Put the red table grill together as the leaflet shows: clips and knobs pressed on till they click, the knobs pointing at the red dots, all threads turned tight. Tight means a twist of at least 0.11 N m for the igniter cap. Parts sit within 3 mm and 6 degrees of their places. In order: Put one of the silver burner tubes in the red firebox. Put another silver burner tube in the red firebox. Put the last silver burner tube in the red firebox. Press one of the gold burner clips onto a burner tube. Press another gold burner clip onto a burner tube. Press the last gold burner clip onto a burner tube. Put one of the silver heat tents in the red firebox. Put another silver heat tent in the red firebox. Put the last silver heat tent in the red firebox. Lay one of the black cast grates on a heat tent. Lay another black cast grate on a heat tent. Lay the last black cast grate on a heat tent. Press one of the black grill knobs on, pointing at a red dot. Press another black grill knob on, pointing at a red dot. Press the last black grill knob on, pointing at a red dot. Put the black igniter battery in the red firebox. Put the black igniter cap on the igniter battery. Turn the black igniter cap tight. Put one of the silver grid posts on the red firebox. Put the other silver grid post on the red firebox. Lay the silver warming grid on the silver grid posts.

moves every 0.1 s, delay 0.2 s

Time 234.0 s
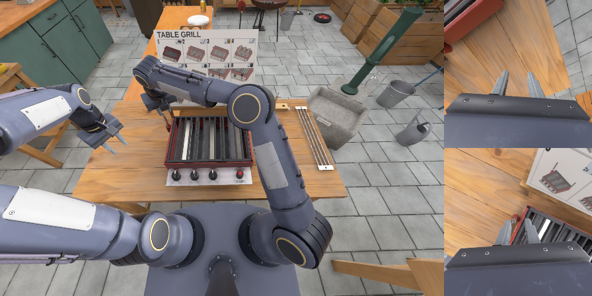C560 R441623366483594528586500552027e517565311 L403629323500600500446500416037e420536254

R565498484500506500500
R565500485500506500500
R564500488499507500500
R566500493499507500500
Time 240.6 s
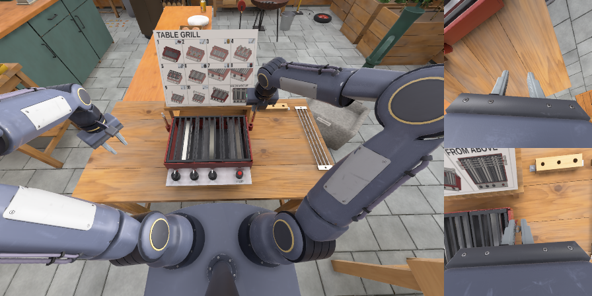C560 R535625370499594535600500502011e574542287 L403629323500600500446500416037e420536255

hold
R501505499
R501512499
R501514499e502505507
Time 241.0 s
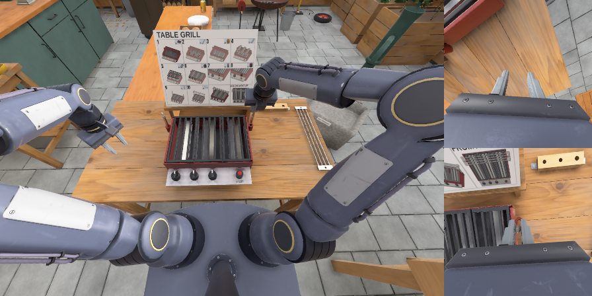C560 R535625369499594534600500502011e573542286 L403629323500600500446500416037e420536255

R500511499500499500500
R500511498
R500511499500500500500
R500511499
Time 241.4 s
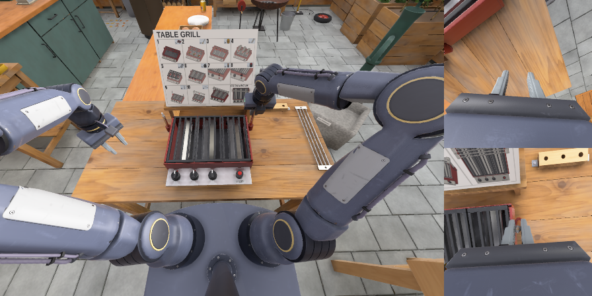C560 R535630369499594534600500503011e574543289 L403629323500600500446500416037e420536255

R500510499
R501506499
hold
hold
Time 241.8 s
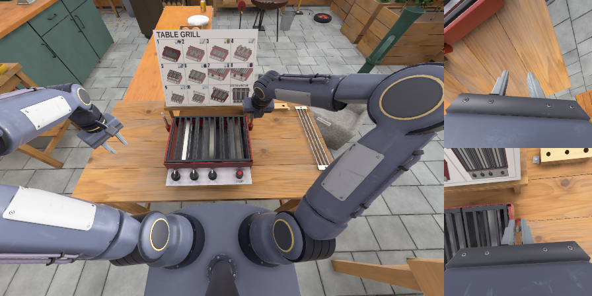C560 R535635369499594534600500503011e573544291 L403629323500600500446500416037e420536254

R501501499500500500540
R501501499500500500540
R501501499500500500540
R501501499500500500540
R500500499500500500540
R500499499500500500537
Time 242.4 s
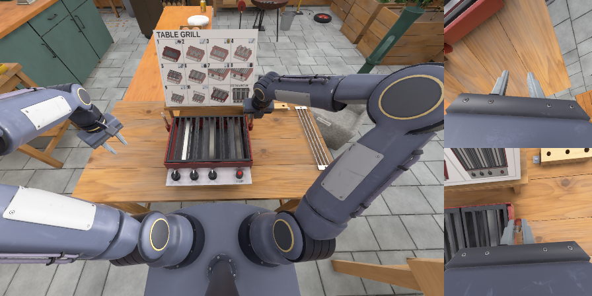C560 R535636369499594534600500503021e573544291 L403629323500600500446500416037e420536255

hold
hold
hold
hold
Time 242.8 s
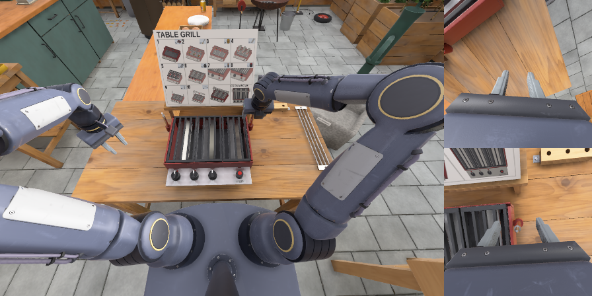C560 R535636369499594534600500503072e573544291 L403629323500600500446500416037e420536255

R500492499
R501479499
R505468499
R513461499
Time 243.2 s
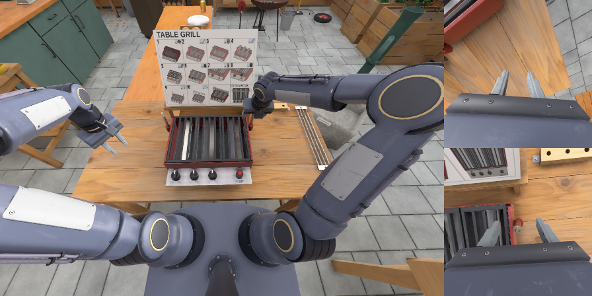C560 R535635369499594534600500503072e573544290 L403629323500600500446500416037e420536254

R528469500498500500500
R546485501495500500500
R558499502493500500500
R561505502493500499500
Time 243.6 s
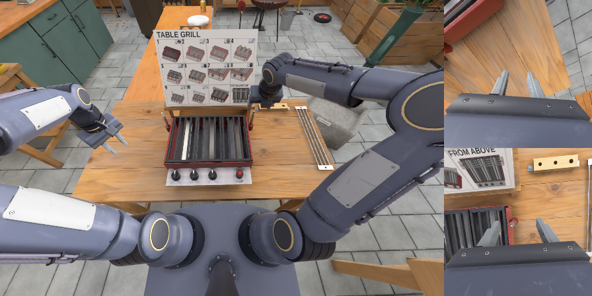C560 R541621369499594533600500503072e576541284 L403629323500600500446500416037e420536255

R560508501493500499500
R559510501492500500500
R561511501492500500500
R559511501492500499500
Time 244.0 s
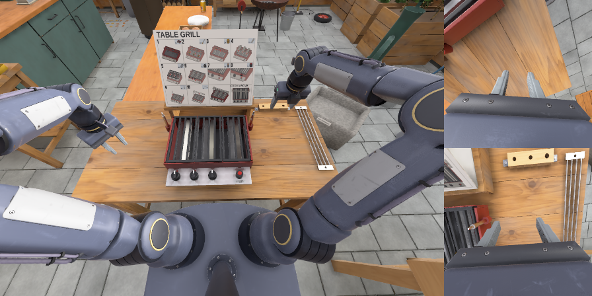C560 R566622370499597523600500503072e582544283 L403629323500600500446500416037e419536255

R560511501492500499500e518519517
R560512501492500499500
R558511501493500499500
R550509501494500500500
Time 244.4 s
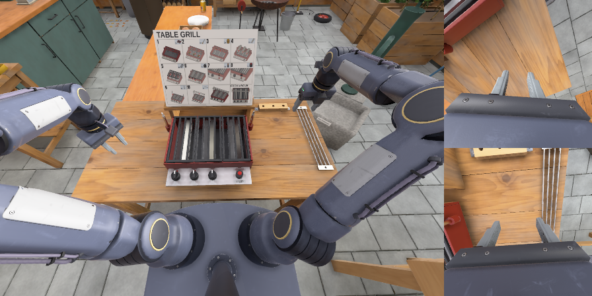C560 R592627371499599511600500503072e589550289 L403629323500600500446500416037e419536255

R543507501495500500500
R534506501
R521504500499500499500
R509501499
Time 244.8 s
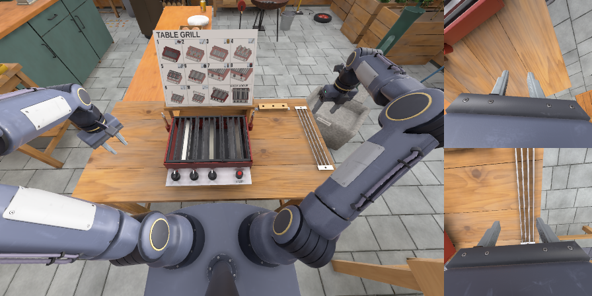C560 R615632372499600501600501504072e595560296 L403629323500600500446500416037e419536255

hold
R500499499
hold
R500506499
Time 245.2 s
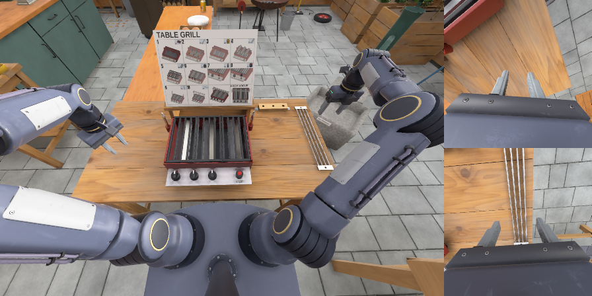C560 R621633372500600500600500504072e597563298 L403629323500600500446500416037e419536254

R499518499
R499531499
R500541499
R500547499
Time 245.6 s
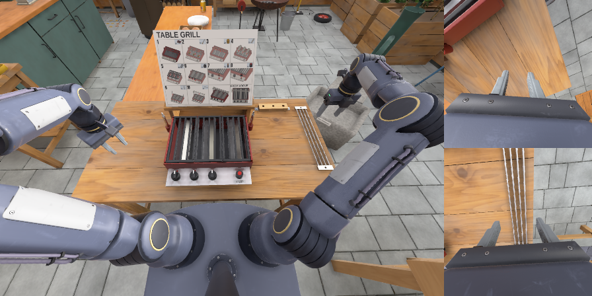C560 R621638372500600500600500504072e597564299 L403629323500600500446500416037e419536255

R500549499
R499548499501501500500
R499544499e508520508
R500534499
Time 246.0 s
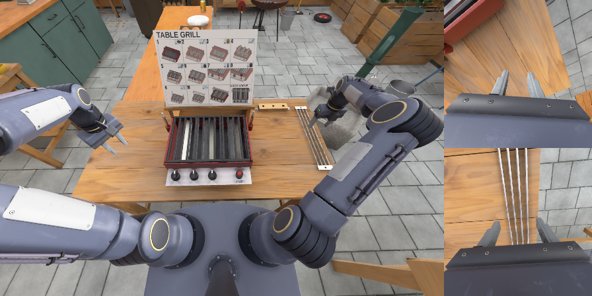C560 R621659372500600500600500504072e600570302 L403629323500600500446500416037e419536255

R500524499
R500514500
hold
R500500499
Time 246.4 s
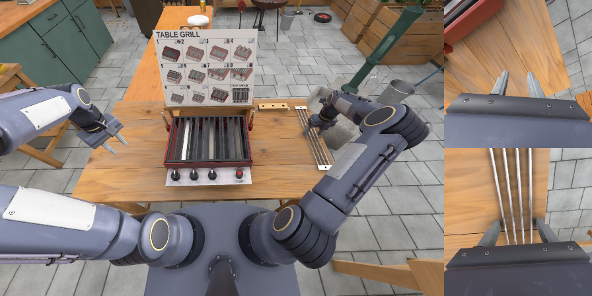C560 R620673372500600500600500503072e602577305 L403629323500600500446500416037e419536254

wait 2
R500500499500500500460
R500500499500500500460
R500500499500500500460
R500500499500500500460
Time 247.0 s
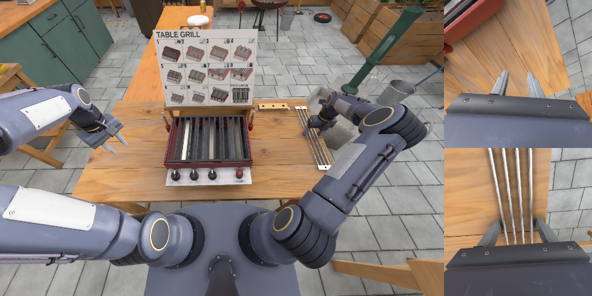C560 R621674372500600500600500503072e602578305 L403629323500600500446500416037e419536255

R500500499500500500490
R500500499500500500490
R500493499500500500490
R499481499
R496465499500499500500
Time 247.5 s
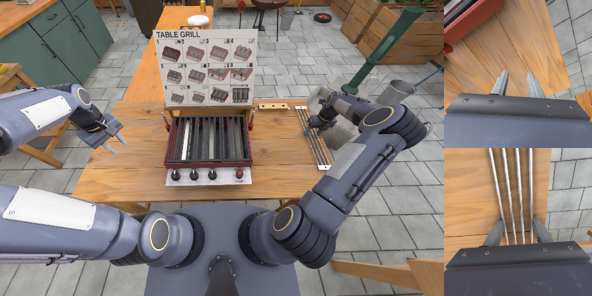C560 R621674372500600500600500503058e602578305 L403629323500600500446500416037e419536254

R492452497
R485444494500496500500
R476441491500490500500
R467446489500485500500
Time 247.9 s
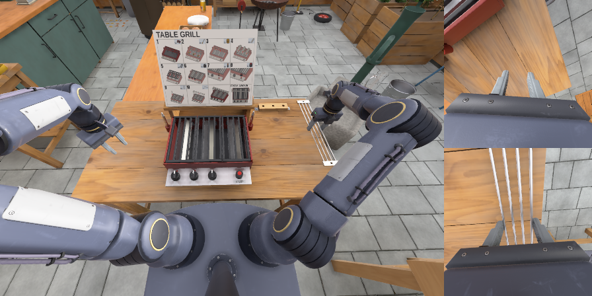C560 R618658371500600500600500504058e600571302 L403629323500600500446500416037e419536254

R461451486500482500500
R455454484500480500500
R451460483500480500500
R448465482500480500500
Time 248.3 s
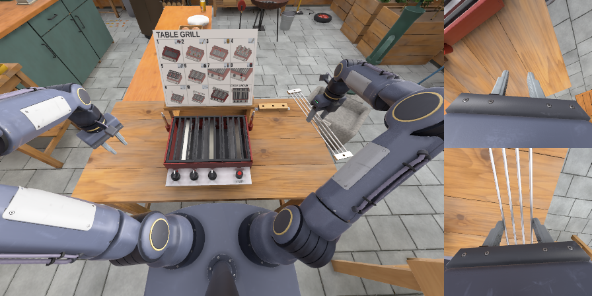C560 R603636366500600500596500528058e594556293 L403629323500600500446500416037e419536254

R446469481500480501500e490484481
R442471483500480501500
R442475485500481500500
R441477489500480500500
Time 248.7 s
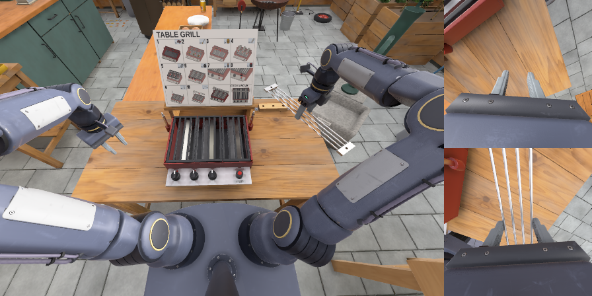C560 R581621359500600500583500556058e588547283 L403629323500600500446500416037e419536255

R438479491500479501500
R439482495500480501500
R437485498500480500500
R436488502500480500500
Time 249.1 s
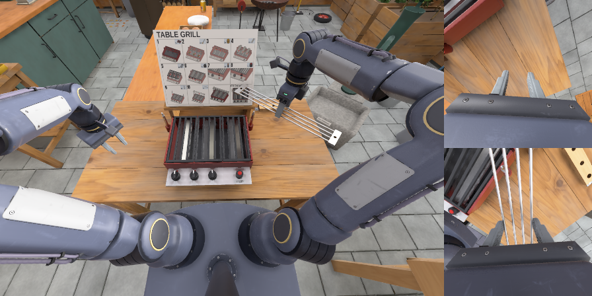C560 R555612355500600500562500578058e583543281 L403629323500600500446500416037e419536255

R437491506500480501500
R437494509500480501500
R438497511501481501500
R437501513501480501500e465519538
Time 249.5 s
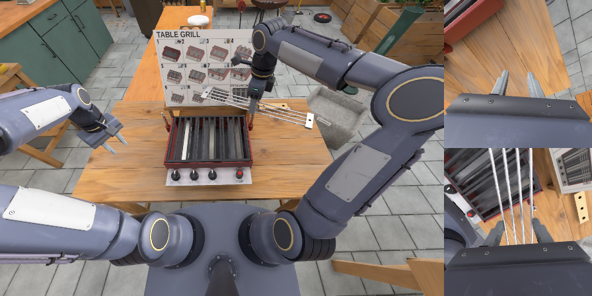C560 R527608357500600500535500594058e575545292 L403629323500600500446500416037e420536254

R438505514500481501500
R442511514500484501500
R450518512501489501500
R464523508501494501500
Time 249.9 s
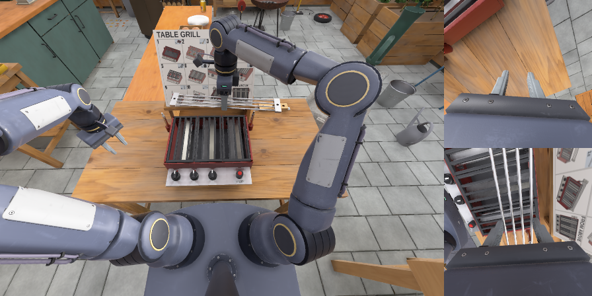C560 R499610363500600499506501600058e559553308 L403629323500600500446500416037e420536254

R479525504
R492519502
R499508500
hold
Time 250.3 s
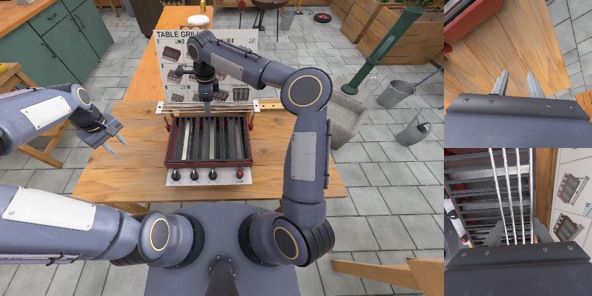C560 R485620366500600500498500600058e546561315 L403629323500600500446500416037e420536254

hold
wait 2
R502498499
R503498499
hold
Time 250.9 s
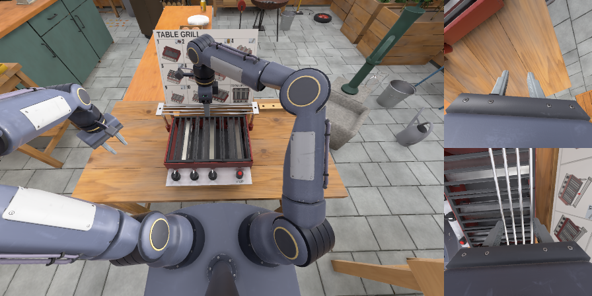C560 R485621366499600500498500600058e546561316 L403629323500600500446500416037e420536254

hold
hold
R500504499
R500510499
R501511499
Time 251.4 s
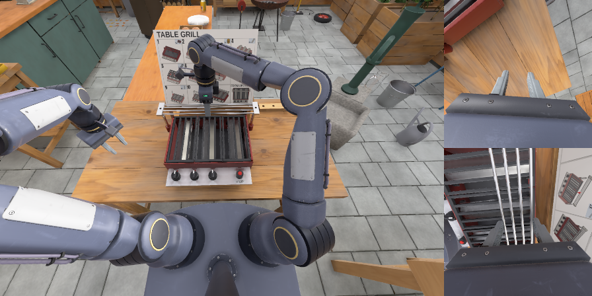C560 R486621366499600500498500600058e546561316 L403629323500600500446500416037e420536254

R501510499
R501509499
R501508499
R501504499
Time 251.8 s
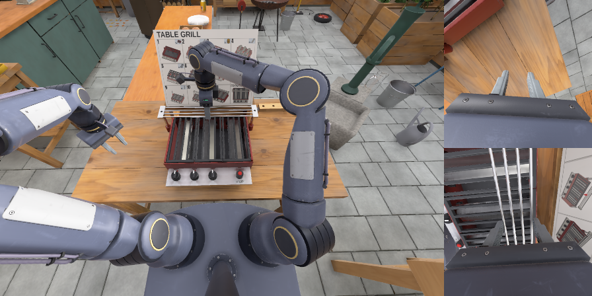C560 R485626366499600500498500600058e546562317 L403629323500600500446500416037e420536254

hold
hold
R501499499500499500532
hold
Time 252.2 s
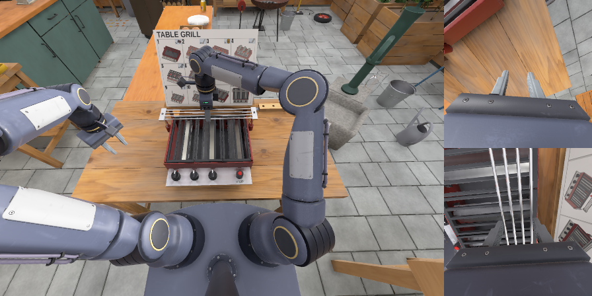C560 R485629366500600500498500600058e546563317 L403629323500600500446500416037e420536254

R501499499500500500500
hold
hold
hold
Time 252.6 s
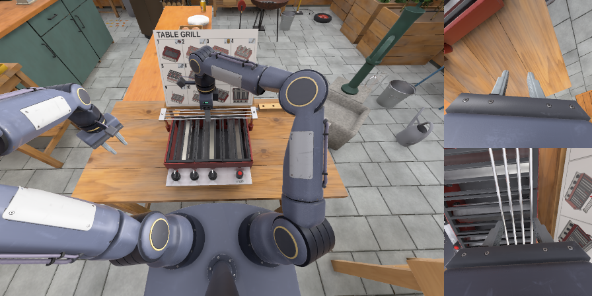C560 R485629366500600500498500600061e546563317 L403629323500600500446500416037e420536254

hold
hold
R502498498
R506488495
R511477490
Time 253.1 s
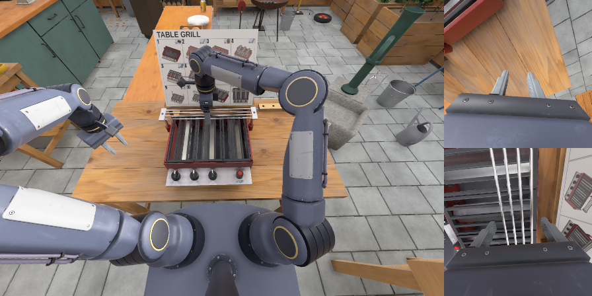C560 R485629366500600500498500600090e546563317 L403629323500600500446500416037e420536254

R523473479
R535475469e537476476
R542476463e542475469
R544476461e541475462
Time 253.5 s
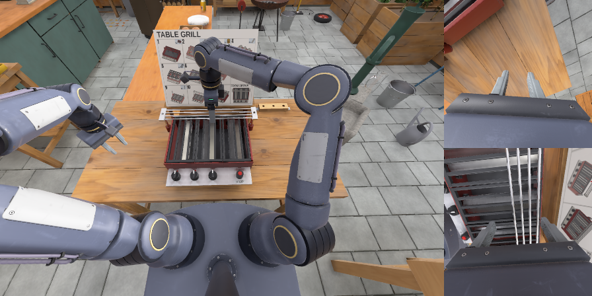C560 R492620360500600500498500600090e552557313 L403629323500600500446500416037e420536254

R542478462
R538481465
R532485471
R524488478
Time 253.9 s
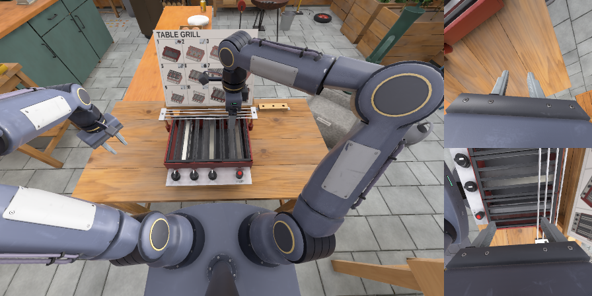C560 R510610345499600501498499600090e569547297 L403629323500600500446500416037e420536255

R513493488
hold
hold
R500500499500500499500
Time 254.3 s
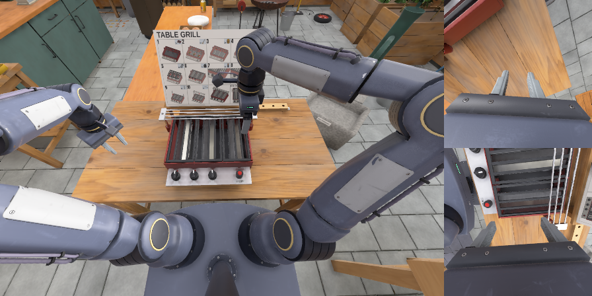C560 R518606337499600500498500600090e576542284 L403629323500600500446500416037e420536255

hold
hold
hold
hold
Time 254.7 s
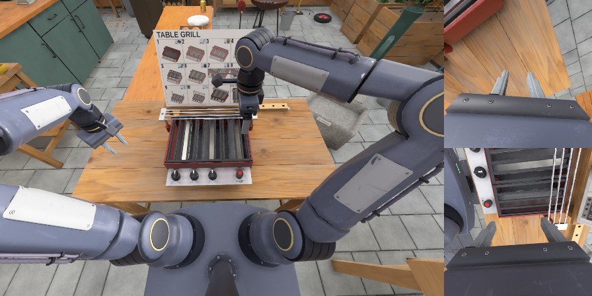C560 R518607337500600500498500600090e576542284 L403629323500600500446500416037e420536255

hold
hold
hold
hold
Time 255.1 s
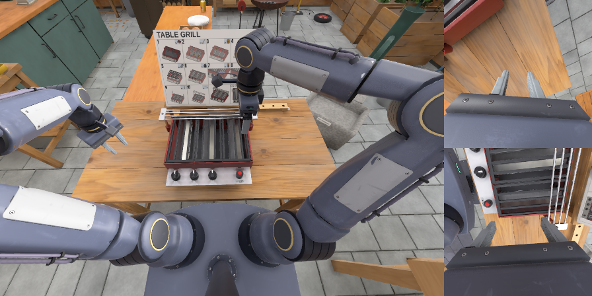C560 R518607337500600500498500600090e576542285 L403629323500600500446500416037e420536255

hold
hold
hold
hold
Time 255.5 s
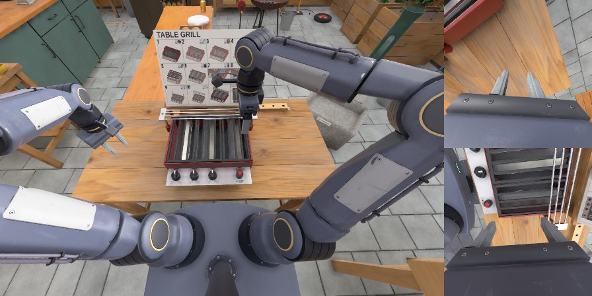C560 R518607337500600500498500600090e576542285 L403629323500600500446500416037e420536255

done
